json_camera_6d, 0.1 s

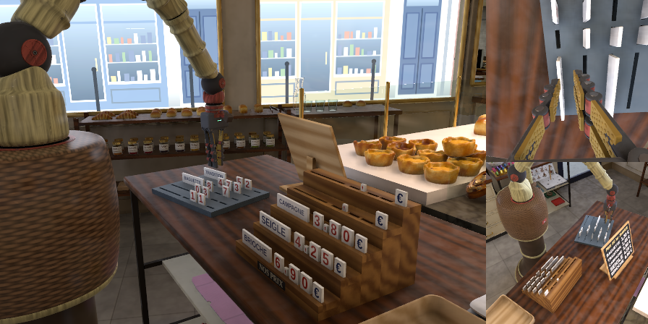R -95 -4 1519, 3 97 26, -74 19 -65, 21. Base. Camera 473, -2 -97 -25
{"arm": {"position": [-0.095, -0.004, 1.519], "rotation": [0.677, 0.170, -0.716, -0.735, 0.192, -0.650], "gripper": 0.021}, "base": [0.000, 0.000, 0.000]}

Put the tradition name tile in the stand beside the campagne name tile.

{"arm": {"position": [-0.107, 0.000, 1.551], "rotation": [0.681, 0.172, -0.712, -0.732, 0.197, -0.653], "gripper": 0.021}, "base": [0.000, 0.000, 0.000]}
